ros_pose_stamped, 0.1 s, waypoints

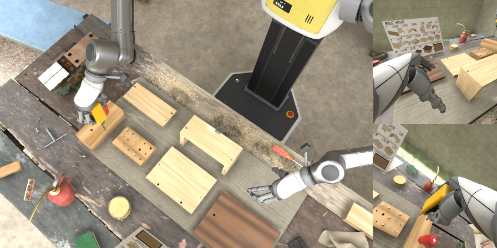R 802 -323 1060, 2 2 -100, 100 2 2, 35, tips 14 24 133, 26 75 136, 8 76 135, -12 46 61. L 611 243 950, -3 -53 -85, -99 12 -3, 104, tips 9 10 133, 25 -112 135, 7 -112 135, -11 -112 132. Base. Camera 999 182 2055, -33 -23 -92, -61 79 2
right_pose: {position: {x: 0.8016, y: -0.3235, z: 1.0596}, orientation: {x: -0.701, y: -0.713, z: -0.013, w: 0.000}}
right_gripper: {position: 0.0353}
right_thumb: {thumb_x: 0.0143, thumb_y: 0.0242, thumb_z: 0.1335}
right_index: {index_x: 0.0260, index_y: 0.0752, index_z: 0.1355}
right_middle: {middle_x: 0.0078, middle_y: 0.0760, middle_z: 0.1350}
right_ring: {ring_x: -0.0116, ring_y: 0.0463, ring_z: 0.0605}
left_pose: {position: {x: 0.6108, y: 0.2434, z: 0.9501}, orientation: {x: 0.635, y: -0.722, z: 0.195, w: 0.195}}
left_gripper: {position: 0.1037}
left_thumb: {thumb_x: 0.0088, thumb_y: 0.0097, thumb_z: 0.1332}
left_index: {index_x: 0.0250, index_y: -0.1120, index_z: 0.1350}
left_middle: {middle_x: 0.0067, middle_y: -0.1116, middle_z: 0.1354}
left_ring: {ring_x: -0.0110, ring_y: -0.1119, ring_z: 0.1318}
base: {forward: 0.0000, left: 0.0000, turn_left: 0.000}

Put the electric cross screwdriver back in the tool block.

right_pose: {position: {x: 0.8278, y: -0.3831, z: 1.0394}, orientation: {x: -0.703, y: -0.711, z: -0.013, w: -0.001}}
right_gripper: {position: 0.0210}
right_thumb: {thumb_x: 0.0173, thumb_y: 0.0682, thumb_z: 0.1155}
right_index: {index_x: 0.0226, index_y: 0.0507, index_z: 0.1276}
right_middle: {middle_x: 0.0061, middle_y: 0.0538, middle_z: 0.1260}
right_ring: {ring_x: -0.0105, ring_y: 0.0452, ring_z: 0.0612}
left_pose: {position: {x: 0.6149, y: 0.2768, z: 0.9680}, orientation: {x: 0.639, y: -0.756, z: 0.099, w: 0.099}}
left_thumb: {thumb_x: 0.0089, thumb_y: 0.0097, thumb_z: 0.1333}
left_index: {index_x: 0.0246, index_y: -0.1127, index_z: 0.1349}
left_middle: {middle_x: 0.0068, middle_y: -0.1117, middle_z: 0.1357}
left_ring: {ring_x: -0.0106, ring_y: -0.1115, ring_z: 0.1318}
base: {forward: 0.0001, left: 0.0008, turn_left: 0.000}
